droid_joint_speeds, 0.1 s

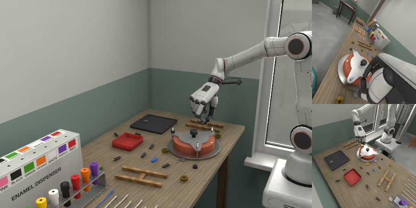R joints 24 7 109 16 88 -137, 515 -39 92, 1 6 -100, 32 95 6, 3, tips 24 50 155, 25 83 158, 9 64 89, -14 61 80, -31 59 72. Torso joints 353. Base. Camera 47 1217 648, 48 -81 -33, -86 -50 -1

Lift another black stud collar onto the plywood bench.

[-0.11, 0.65, -0.59, 0.09, -0.15, 0.13, 1.00, 0.000, 0.000, 0.000, 0.000, 0.000, 0.000, 0.000, 0.000, 0.000, 0.000, 0.000, 0.000, 0.000, 0.000, 0.000, 0.000, 0.000, 0.000, 0.00]
